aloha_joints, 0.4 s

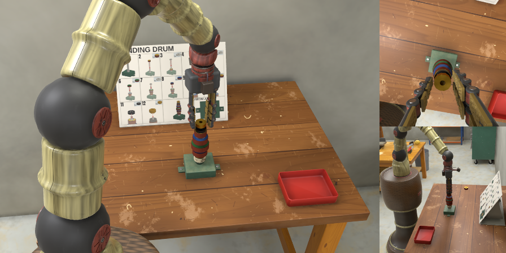R joints 17 16 27 90 0 48 135, 585 -174 1014, 0 0 -100, 47 -88 0, 41. Torso joints 256. Camera -368 -258 1783, 76 10 -64, 13 -99 1
[0.304, 0.273, 0.465, 1.564, -0.003, 0.838, 2.353, 0.31, 0.256]

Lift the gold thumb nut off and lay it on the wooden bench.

[0.303, 0.271, 0.466, 1.566, -0.006, 0.835, 2.355, 0.19, 0.256]
